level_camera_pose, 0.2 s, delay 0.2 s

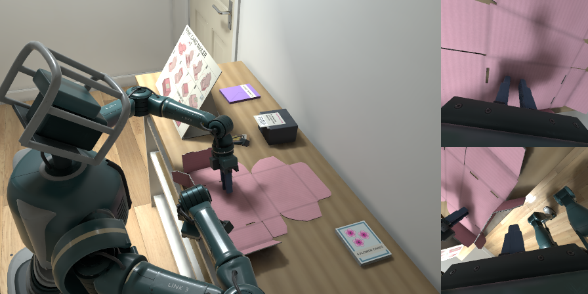R -29 895 782, 2 91 41, -24 40 -88, 0. L 57 970 1021, 13 95 -29, 36 -32 -88, 19. Base. Camera 989, 2 62 79, 100 -4 0
R493724446502591541476540412000 L514743505513595471536468412019 B500500500

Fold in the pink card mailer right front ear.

R497736446501591542477541412000 L514746505512595471536468412020
